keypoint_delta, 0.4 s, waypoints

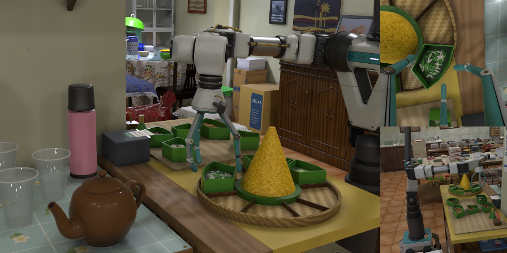R 47 397 1126, -3 100 0, -98 -3 18, 95, tips 0 -90 200, 31 18 199, -31 18 200. Base. Camera 463, 1 25 97, 100 -3 0

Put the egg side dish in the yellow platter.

R464463565506498542494500484t500500500i500500500m500500500
